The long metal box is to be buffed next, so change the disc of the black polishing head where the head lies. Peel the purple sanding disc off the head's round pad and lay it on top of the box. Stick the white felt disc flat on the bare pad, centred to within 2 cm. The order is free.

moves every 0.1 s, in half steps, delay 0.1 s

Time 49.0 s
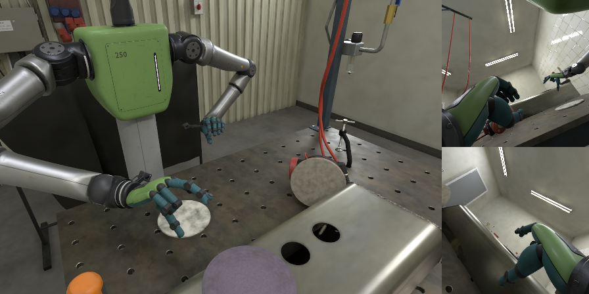C529 R480600357574553459557418496096t515488623i524605624m506606625r490540566l479539560e350564375 L483621486513524404487597522027t515475624i521433624m504433625r488430622l472428609e523577576

R467522522502480532500 L442548506478516485500
R469524523504480533500 L449548505479516488500
R469524523505482531500 L458546504483512490500
R469522523503482530500 L470544503488508492500
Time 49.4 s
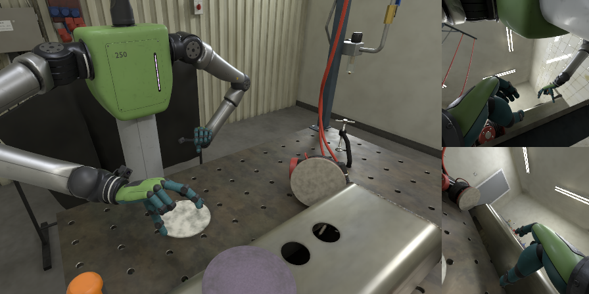C529 R473605361566569470573432503096t515488623i524605624m506606626r490540566l479539560e345558375 L472629488504509401497600509029t515475624i521431625m504431625r488430622l472428609e518589573

R469522523503480530500 L482540500
R471522524505480531500 L494536499498502499500
R471524524505482531500 L498522499
R471524524504482533500 L500510500
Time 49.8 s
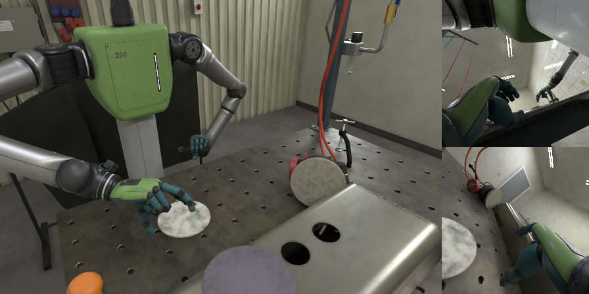C529 R466610367552583480586450512096t515488623i524605624m506606626r490540566l479539560e344549374 L468637488502505400500600505029t515475624i521431625m504431625r488430622l472428609e513597569

R471524524502482532500
R469524523502482532500
R469524523504480533500
R472524522505482531500
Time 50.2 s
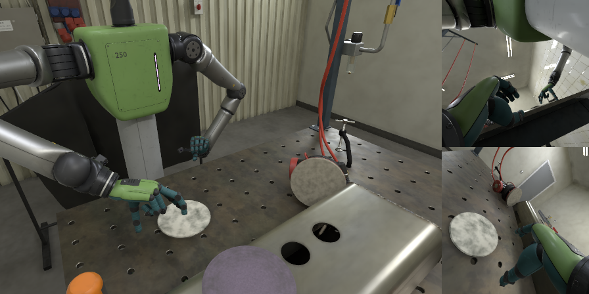C529 R458617373530595489593473525096t515488623i524605624m506606626r490540566l479539560e352530372 L468638488502505400500600505029t515475624i521431625m504431625r488430622l472428609e513597569

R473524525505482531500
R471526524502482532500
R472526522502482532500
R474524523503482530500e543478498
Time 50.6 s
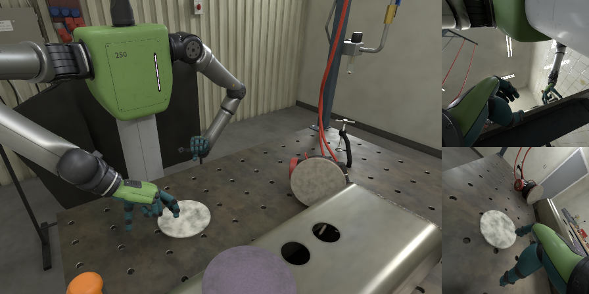C529 R451622378511599493593492536096t515488623i524605624m506606626r490540566l479539560e359523372 L468638488502505400500600505029t515475624i521431625m504431625r488430622l472428609e513597569

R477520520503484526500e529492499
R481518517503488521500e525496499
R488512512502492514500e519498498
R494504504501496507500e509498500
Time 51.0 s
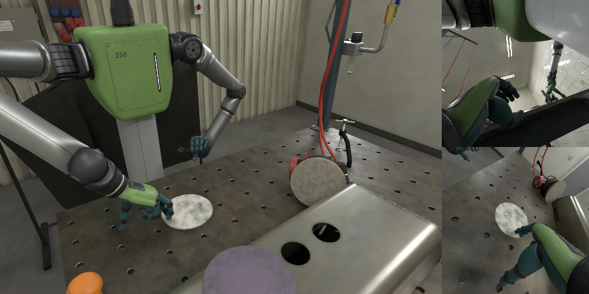C529 R446626382493600496589508546096t515488623i524605624m506606626r490540566l479539560e368520371 L468638488502505400500600505029t515475624i521431625m504431625r488430622l472428609e513597569

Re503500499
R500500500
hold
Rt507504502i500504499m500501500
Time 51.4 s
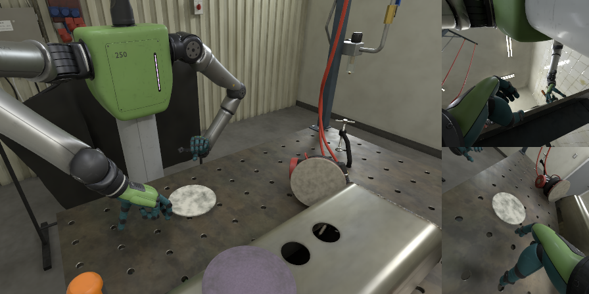C529 R445626382492600496588509546096t515488623i524605624m506606626r490540566l479539560e368520371 L468638488502505400500600505029t515475624i521431625m504431625r488430622l472428609e513597569

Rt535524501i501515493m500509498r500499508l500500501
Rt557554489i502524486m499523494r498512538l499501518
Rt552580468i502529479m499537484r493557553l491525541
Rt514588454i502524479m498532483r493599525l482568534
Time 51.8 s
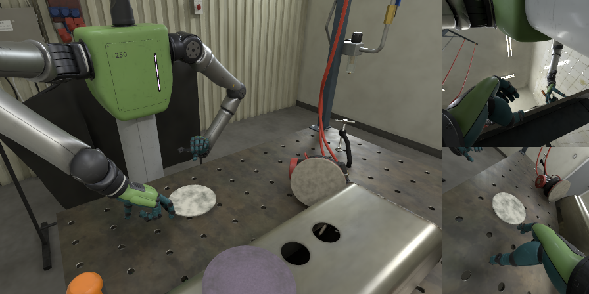C529 R445626382492600496588509546085t563523620i525623616m506623622r489543592l479538571e368520371 L468638488502505400500600505029t515475624i521431625m504431625r488430622l472428609e513597569

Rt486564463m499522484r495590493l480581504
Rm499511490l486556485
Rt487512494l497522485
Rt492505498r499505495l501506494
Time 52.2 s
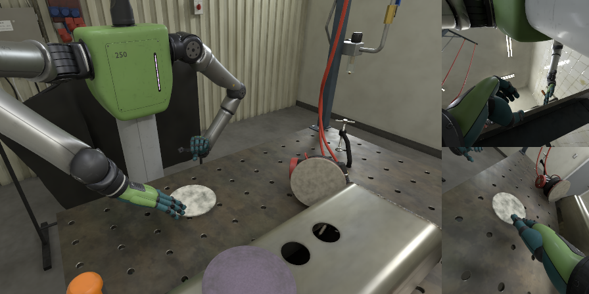C529 R446626382492600496588509546031t562600577i527640602m504653603r483642601l458619589e368520371 L468638488502505400500600505029t515475624i521431625m504431625r488430622l472428609e513597569

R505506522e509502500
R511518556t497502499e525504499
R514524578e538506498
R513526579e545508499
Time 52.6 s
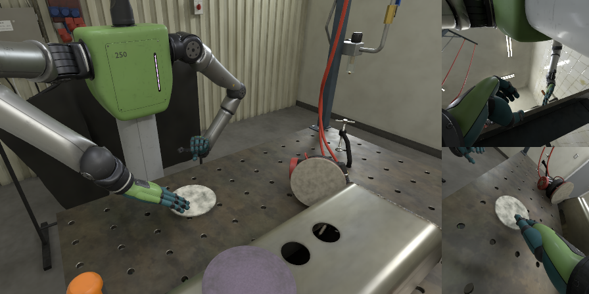C529 R447629390492600496588509546028t556603575i527640601m504654602r482645597l460623585e370520371 L468638488502505400500600505029t515475624i521431625m504431625r488430622l472428609e513597569

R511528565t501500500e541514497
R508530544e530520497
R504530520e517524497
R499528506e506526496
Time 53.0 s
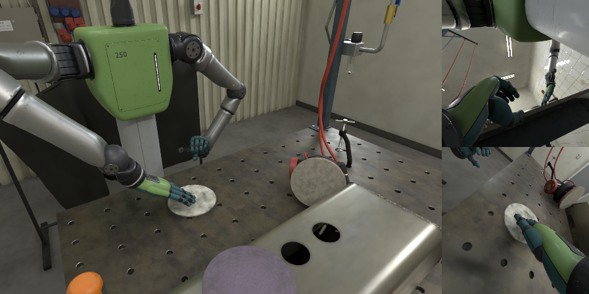C529 R449636402492600496588509546029t557603575i527640601m504654602r482645597l460623585e380524371 L468638488502505400500600505029t515475624i521431625m504431625r488430622l472428609e513597569

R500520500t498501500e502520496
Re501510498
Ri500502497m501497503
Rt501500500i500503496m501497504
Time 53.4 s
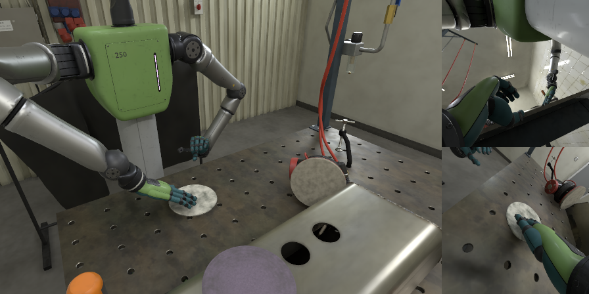C529 R450638402495600497588506546030t556604574i526642600m504656599r482645597l460623585e379527370 L468638488502505400500600505029t515475624i521431625m504431625r488430622l472428609e513597569

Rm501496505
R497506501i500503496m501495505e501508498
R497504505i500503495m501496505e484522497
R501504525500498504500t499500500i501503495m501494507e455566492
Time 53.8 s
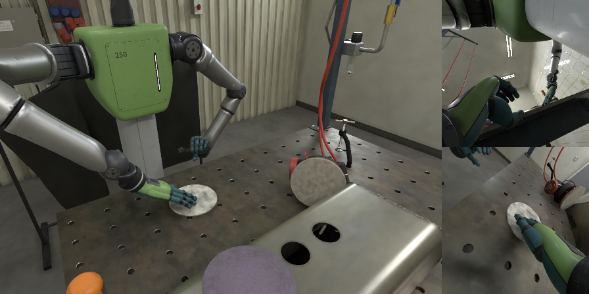C529 R450638403495600497589506546031t557603574i526642598m503656599r482645597l460623585e376529369 L468638488502505400500600505029t515475624i521431625m504431625r488430622l472428609e513597569

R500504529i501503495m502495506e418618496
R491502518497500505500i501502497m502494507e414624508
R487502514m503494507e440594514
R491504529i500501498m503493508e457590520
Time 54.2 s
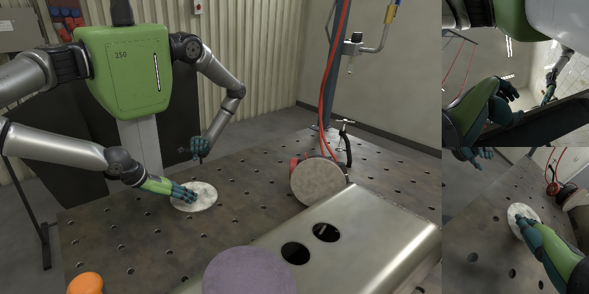C529 R449638407494600497589507546030t556604574i527643598m503655599r482645597l460623585e363548370 L468638488502505400500600505029t515475624i521431625m504431625r488430622l472428609e513597569

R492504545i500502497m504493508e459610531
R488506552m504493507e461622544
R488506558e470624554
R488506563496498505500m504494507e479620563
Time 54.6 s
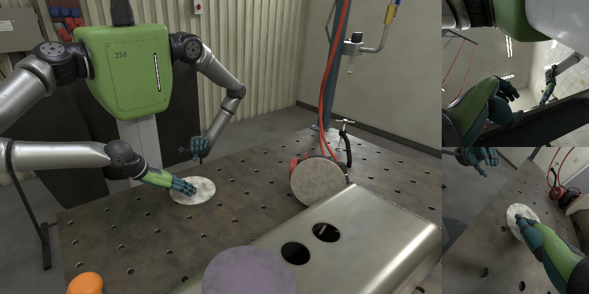C529 R448637418495600497589506546029t556604574i526642599m503653602r482645597l460623585e351576379 L468638488502505400500600505029t515475624i521431625m504431625r488430622l472428609e513597569

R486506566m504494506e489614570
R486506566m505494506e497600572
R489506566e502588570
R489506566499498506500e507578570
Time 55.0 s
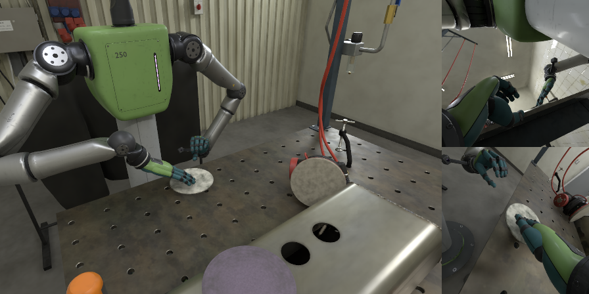C529 R446638431495600496589506545029t556604574i526642599m504653602r482645597l460623585e349593390 L468638488502505400500600505029t515475624i521431625m504431625r488430622l472428609e513597569

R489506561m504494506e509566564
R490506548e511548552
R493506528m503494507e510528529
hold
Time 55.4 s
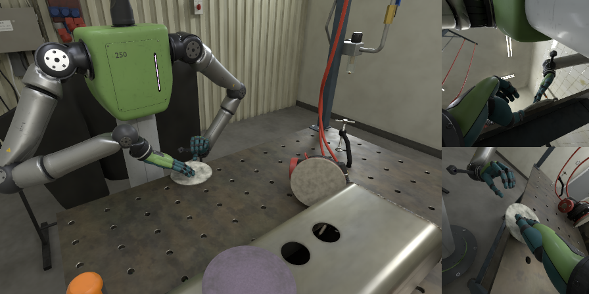C529 R445637442495600497589506545029t556604574i526642599m505652603r482645597l460623585e349606404 L468638488502505400500600505029t515475624i521431625m504431625r488430622l472428609e513597569

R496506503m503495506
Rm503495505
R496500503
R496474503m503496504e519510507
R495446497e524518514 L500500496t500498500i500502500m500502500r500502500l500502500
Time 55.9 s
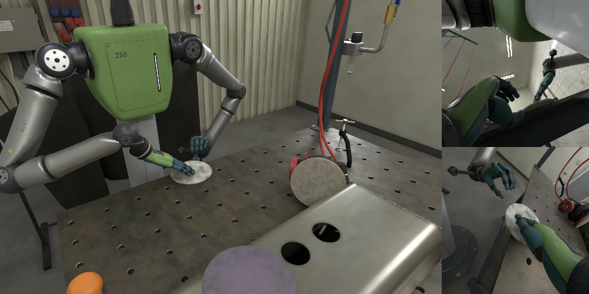C529 R445637442495600497589506545028t556604574i526642599m505652604r482645597l460623585e349607405 L468638488502505400500600505029t515475624i521431625m504431625r488430622l472428609e513597569

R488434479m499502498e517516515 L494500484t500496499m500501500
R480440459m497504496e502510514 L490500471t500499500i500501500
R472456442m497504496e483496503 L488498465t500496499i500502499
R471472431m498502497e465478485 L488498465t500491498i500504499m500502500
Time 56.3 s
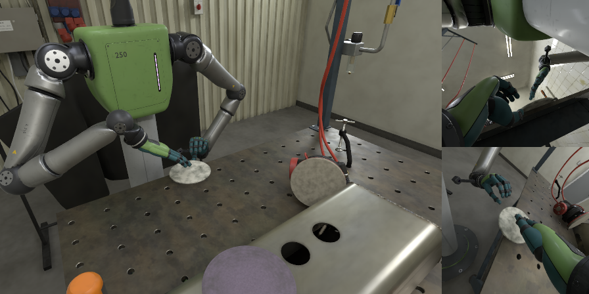C529 R442625438493600496589508546028t556604574i526642599m506651605r482645597l460623585e351610408 L467638485502505400500600505025t515473624i521433625m504432625r488432622l472430609e512599567

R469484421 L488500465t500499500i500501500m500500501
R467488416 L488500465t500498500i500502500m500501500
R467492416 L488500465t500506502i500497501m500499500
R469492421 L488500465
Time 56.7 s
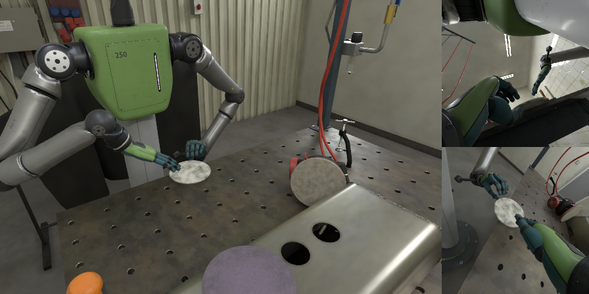C529 R435620419493600496588508546029t556604574i526642599m504653602r482645597l460623585e339601403 L464638476502505400500600505020t515469623i521435625m504433625r488432622l472430609e510603563

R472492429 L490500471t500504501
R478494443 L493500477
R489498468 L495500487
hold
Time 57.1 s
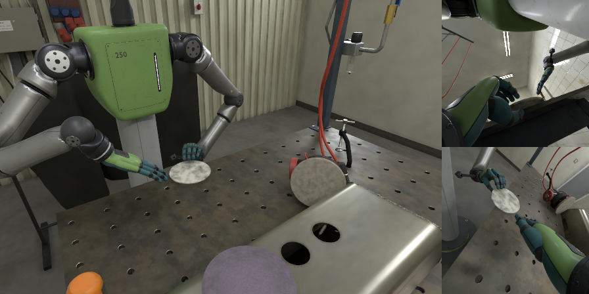C529 R429618405492600496588508546029t556604574i526642599m504653602r482645597l460623585e334596401 L462638470502505400500600505026t515473625i521433625m504432625r488432622l472430609e509605561

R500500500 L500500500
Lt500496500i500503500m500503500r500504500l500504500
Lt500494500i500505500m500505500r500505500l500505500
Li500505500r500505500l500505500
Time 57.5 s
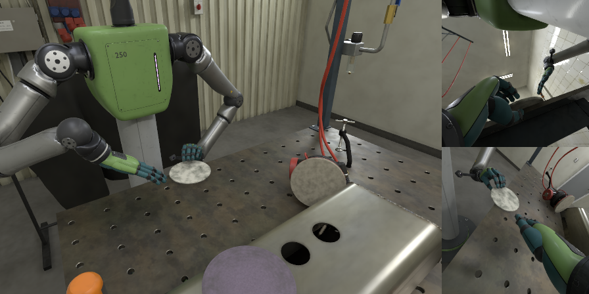C529 R429618405492600496588509546029t556604574i526642599m504653602r482645597l460623585e334596401 L462638470502505400500600505020t515470625i521435625m504435625r488435622l472433609e509605561

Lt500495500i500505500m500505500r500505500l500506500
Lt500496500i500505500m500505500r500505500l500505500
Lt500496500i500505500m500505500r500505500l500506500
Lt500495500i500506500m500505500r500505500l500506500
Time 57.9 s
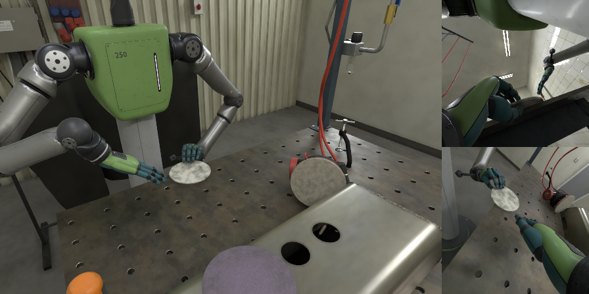C529 R429618405492600496588509546029t556604574i526642599m504653602r482645597l460623585e334596401 L462638470502505400500600505009t515465625i521441626m504441625r488441622l472439609e509605561

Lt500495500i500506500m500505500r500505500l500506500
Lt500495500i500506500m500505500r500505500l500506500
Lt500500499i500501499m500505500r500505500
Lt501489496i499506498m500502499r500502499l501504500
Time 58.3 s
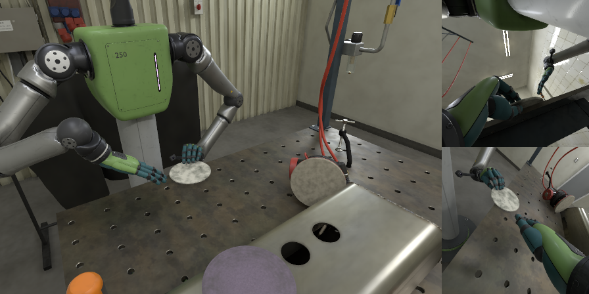C529 R429618405492600496588509546029t556604574i526642599m504653602r482645597l460623585e334596401 L462638470502505400500600505004t515465626i521446626m504445626r487446623l472446610e509605561

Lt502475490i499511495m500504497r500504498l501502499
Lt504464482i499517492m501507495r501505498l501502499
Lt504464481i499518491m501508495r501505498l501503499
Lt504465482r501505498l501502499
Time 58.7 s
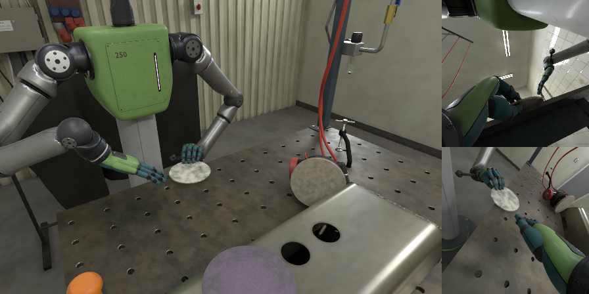C529 R429618405492600496588509546029t556604574i526642599m504653602r482645597l460623585e334596401 L462638470502505400500600505000t516462624i525447625m504446625r488446622l472447609e509605561

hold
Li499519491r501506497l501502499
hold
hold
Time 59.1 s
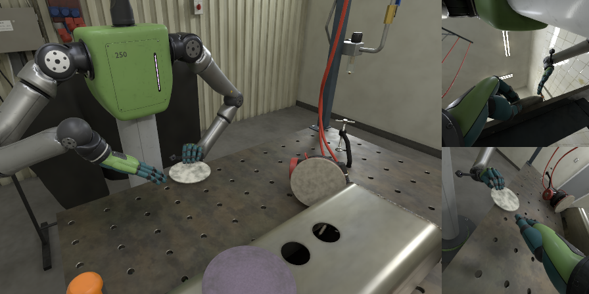C529 R429618405492600496588509546029t556604574i526642599m504653602r482645597l460623585e334596401 L462638470502505400500600505000t516461624i522446625m504446625r488446622l472447609e509605561

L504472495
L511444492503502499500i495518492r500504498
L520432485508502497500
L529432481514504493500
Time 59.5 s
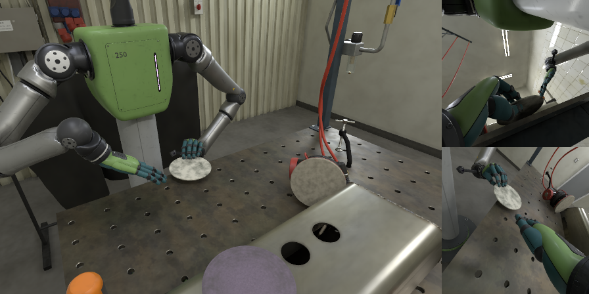C529 R429618405492600496588509546029t556604574i526642599m504653602r482645597l460623585e334596401 L464628468501508400501600508000t518460624i522444626m505446624r488448621l473449609e514599564

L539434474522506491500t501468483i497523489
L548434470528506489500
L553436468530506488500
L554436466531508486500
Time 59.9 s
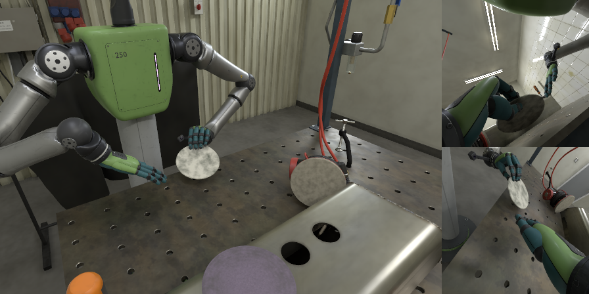C529 R429618405492600496588509546029t556604574i526642599m504653602r482645597l460623585e334596401 L473617462499525403508597525000t518459624i523444627m505446624r488448621l473449609e523587567

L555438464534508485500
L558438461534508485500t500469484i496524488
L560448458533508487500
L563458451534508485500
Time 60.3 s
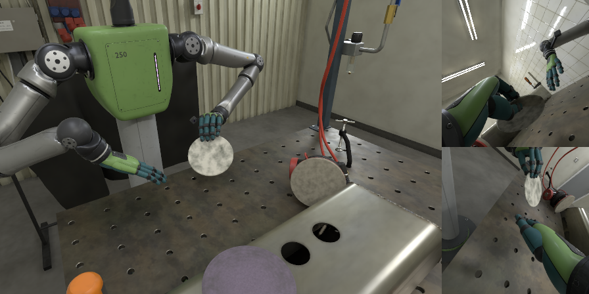C529 R429618405492600496588509546029t556604574i526642599m504653602r482645597l460623585e334596401 L485605454497549413520586547000t518459624i523444626m505446624r488448621l473449609e532566570

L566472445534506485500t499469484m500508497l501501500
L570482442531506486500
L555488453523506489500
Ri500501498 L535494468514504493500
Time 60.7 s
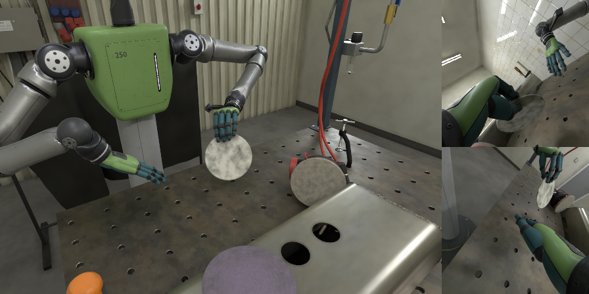C529 R429618405492600496588509546029t556604574i526642599m504653602r482645597l460623585e334596401 L501600442499570428532568566000t518460624i523444626m504446625r488448621l473449609e537557568

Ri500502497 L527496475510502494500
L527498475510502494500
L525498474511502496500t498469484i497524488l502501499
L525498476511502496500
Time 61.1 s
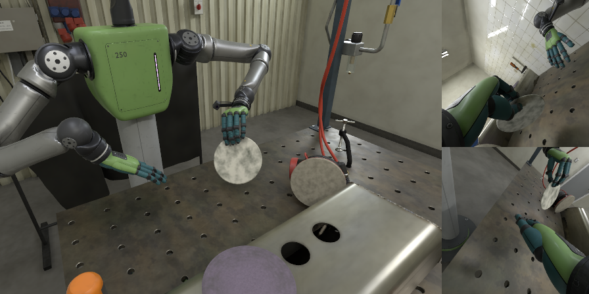C529 R429618405492600496588509546029t556604574i526641600m504653602r482645597l460623585e334596401 L506599437500575433535562570000t518460624i522444626m504446625r488448621l473449609e539556564

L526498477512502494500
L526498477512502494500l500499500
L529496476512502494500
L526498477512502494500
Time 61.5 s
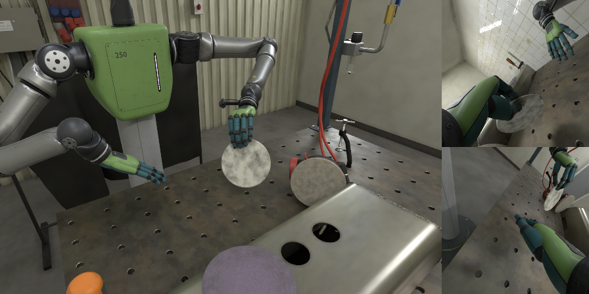C529 R429618405492600496588509546029t556604574i526642600m504653602r482645597l460623585e334596401 L512599432502581441538554575000t516459624i520444626m504446625r488448621l474449608e545545554

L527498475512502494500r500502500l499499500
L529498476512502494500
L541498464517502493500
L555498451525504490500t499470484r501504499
